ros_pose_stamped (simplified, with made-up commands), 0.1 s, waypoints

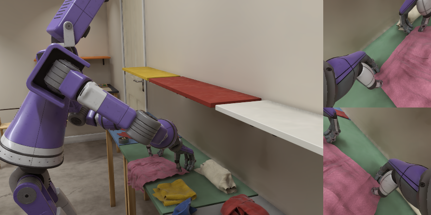R 533 -34 15, 2 2 -100, 91 41 3, 24, tips 15 27 124, 21 66 125, 4 66 126, -13 67 122. L 468 179 16, 2 0 -100, -99 10 -2, 26, tips 15 -27 125, 21 -67 125, 4 -67 125, -13 -68 121. Base. Camera 17 -1287 605, 31 93 -22, 95 -32 -2
right_pose: {position: {x: 0.5328, y: -0.0342, z: 0.0154}, orientation: {x: 0.545, y: 0.838, z: 0.014, w: 0.005}}
right_gripper: {position: 0.0240}
right_thumb: {thumb_x: 0.0148, thumb_y: 0.0271, thumb_z: 0.1241}
right_index: {index_x: 0.0209, index_y: 0.0661, index_z: 0.1251}
right_middle: {middle_x: 0.0037, middle_y: 0.0661, middle_z: 0.1256}
right_ring: {ring_x: -0.0125, ring_y: 0.0668, ring_z: 0.1220}
left_pose: {position: {x: 0.4682, y: 0.1793, z: 0.0161}, orientation: {x: -0.670, y: 0.742, z: -0.009, w: 0.007}}
left_gripper: {position: 0.0256}
left_thumb: {thumb_x: 0.0152, thumb_y: -0.0266, thumb_z: 0.1247}
left_index: {index_x: 0.0208, index_y: -0.0672, index_z: 0.1252}
left_middle: {middle_x: 0.0041, middle_y: -0.0670, middle_z: 0.1251}
left_ring: {ring_x: -0.0127, ring_y: -0.0675, ring_z: 0.1214}
base: {forward: 0.0000, left: 0.0000, turn_left: 0.000}

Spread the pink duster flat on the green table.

right_pose: {position: {x: 0.5342, y: -0.0185, z: 0.0133}, orientation: {x: 0.545, y: 0.838, z: 0.013, w: 0.005}}
right_thumb: {thumb_x: 0.0151, thumb_y: 0.0271, thumb_z: 0.1244}
right_index: {index_x: 0.0212, index_y: 0.0667, index_z: 0.1256}
right_middle: {middle_x: 0.0037, middle_y: 0.0658, middle_z: 0.1254}
right_ring: {ring_x: -0.0125, ring_y: 0.0666, ring_z: 0.1216}
left_pose: {position: {x: 0.4796, y: 0.1984, z: 0.0121}, orientation: {x: -0.670, y: 0.742, z: -0.009, w: 0.007}}
left_gripper: {position: 0.0249}
left_thumb: {thumb_x: 0.0166, thumb_y: -0.0270, thumb_z: 0.1242}
left_index: {index_x: 0.0208, index_y: -0.0674, index_z: 0.1252}
left_middle: {middle_x: 0.0037, middle_y: -0.0672, middle_z: 0.1252}
base: {forward: 0.0003, left: 0.0001, turn_left: 0.001}
